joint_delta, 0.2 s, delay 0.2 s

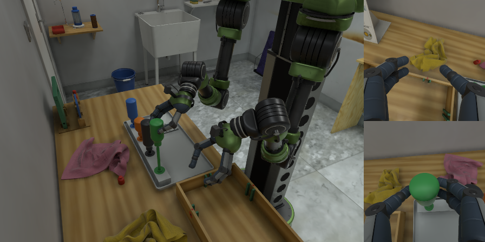R joints -35 12 128 11 -78 109, 555 66 252, 79 2 -62, 1 -100 -1, 40, tips 0 -29 145, 12 28 147, -12 29 146. L joints 28 10 138 55 -107 91, 527 327 260, 70 12 -70, 16 -99 0, 56, tips 0 37 145, 12 -36 146, -12 -36 146. Torso joints 569. Base. Camera 790 755 786, -35 -74 -58, -90 43 0

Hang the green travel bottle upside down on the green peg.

R497494497494510496485t500510498i500492498m500492498 L510504497507496507501t500501500i500499500m500500500 B500500500
